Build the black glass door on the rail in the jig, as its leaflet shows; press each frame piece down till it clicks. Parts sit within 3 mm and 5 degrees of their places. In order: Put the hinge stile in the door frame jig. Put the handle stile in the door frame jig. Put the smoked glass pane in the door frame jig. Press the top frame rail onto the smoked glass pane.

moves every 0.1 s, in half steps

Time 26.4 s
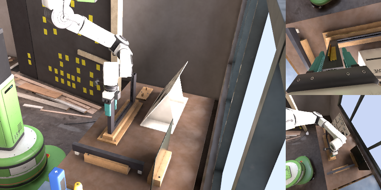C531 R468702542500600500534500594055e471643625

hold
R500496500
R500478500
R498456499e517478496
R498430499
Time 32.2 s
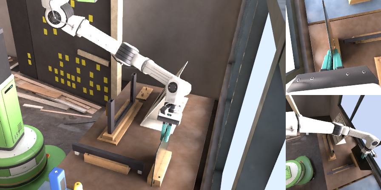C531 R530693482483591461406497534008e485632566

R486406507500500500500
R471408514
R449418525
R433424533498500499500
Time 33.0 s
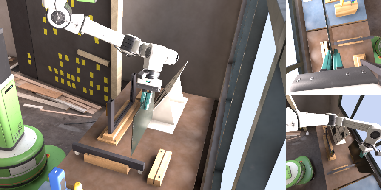C531 R504661494485591461406498533008e489629591

R415436539498500499500
R416436542498500499500e497494544
R421438552e497490544
R429442564e494492552
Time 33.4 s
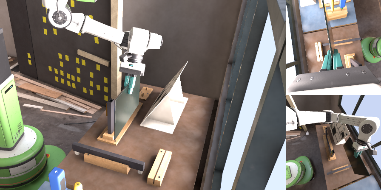C531 R487648504486591461406499533008e488629601

R441452578e488498562
R453460589498502499500e482502572
R469470599e471510583
R484480605e462514590
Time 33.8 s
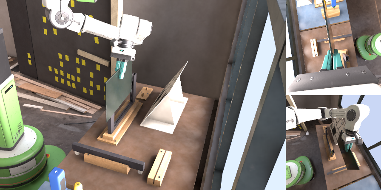C531 R478641524486591460406500534008e484629616

R497488609499500502500e451512595
R504494609e446494608
R507496611e438492607
R509496611e432484604
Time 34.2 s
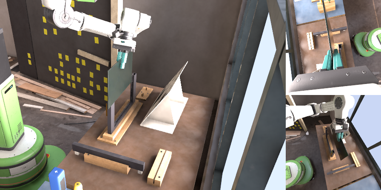C531 R479641547485590459406500534008e472630637

R507496611497500501500e421484600
R507496611e417488589
R510496605e417478583
R509500596e426478565
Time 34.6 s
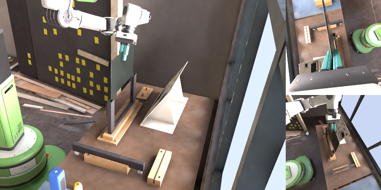C531 R480641570485590458406500534008e454627657

R507510569e442498542
R502520538e463512517
R501514513e482512508
R500502504e495504502
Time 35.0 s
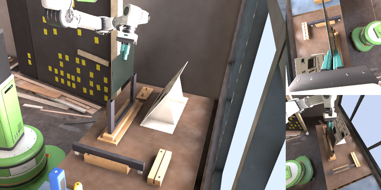C531 R480644578485590458406500534008e445627662

hold
hold
hold
R500502500
R500506500
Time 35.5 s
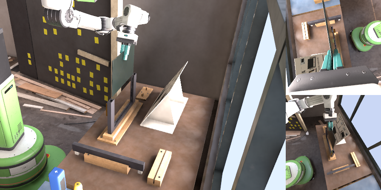C531 R480645578485590459406500534008e445628662

R502506501
R500504500
R500504500
R500504500
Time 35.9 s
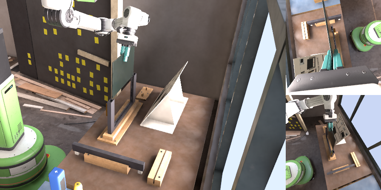C531 R481647578485590458406500534008e444629662

R500502500
R500502500
R499504502
R499506502
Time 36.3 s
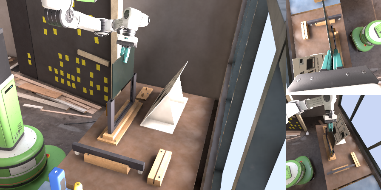C531 R481648578485590458406500534008e444630661

R500506500
R500506500
hold
hold
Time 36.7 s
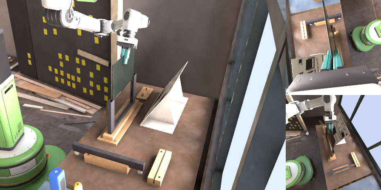C531 R481650578485590459406500534008e443631661

hold
R499516497
R497536497503500499500
R497556497e482524497
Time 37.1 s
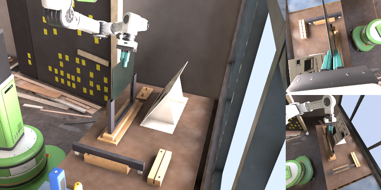C531 R480654577485590459406500534008e442634661

R498566499
R500576500
R500580500
R500582500
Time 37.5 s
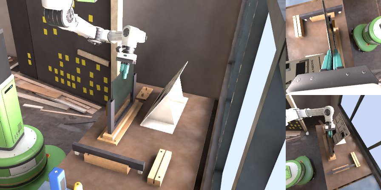C531 R480673577486590459406500534008e435642659

R499580502e470532490
R499576502e473526491
R499566502e478524491
R500546500e486518492
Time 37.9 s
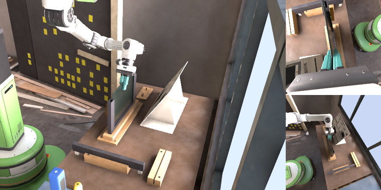C531 R480690577485590459406500534008e429649656

R500528500e491510494
R499518502e494506498
R499514502e494504498
R500506500e498502499
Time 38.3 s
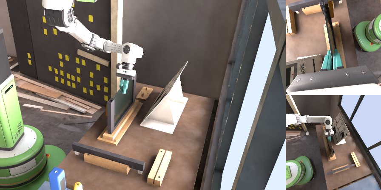C531 R480694577486590460406500534008e427651655

R500500500
hold
hold
R500502500500500500520
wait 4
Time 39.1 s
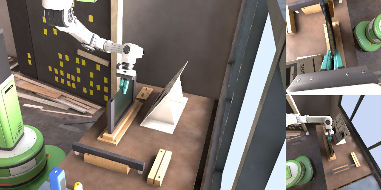C531 R480694577486590460406500534015e428651655

R498500499
hold
hold
R500488500
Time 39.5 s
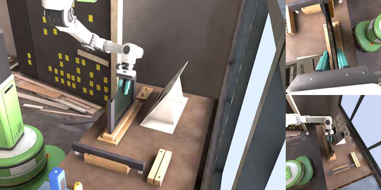C531 R480695577486590460406500534028e427651655

R500468500
R500440500
R501414498
R497410486503508499512e549458511
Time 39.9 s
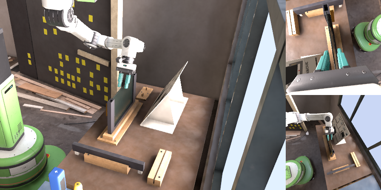C531 R480683577486590460406500534028e431647657

R491426464505518498500
R486454445510528496500
R483484435511534494500
R482504432511536494500
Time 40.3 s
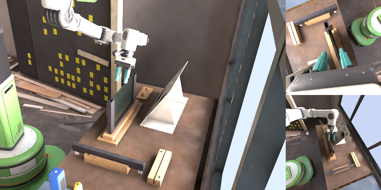C531 R478672567482593469414500551040e448640653

R483510431512536492500
R484510431510536491500
R484508431508534490500e574482433
R484508431508534490500e572480428
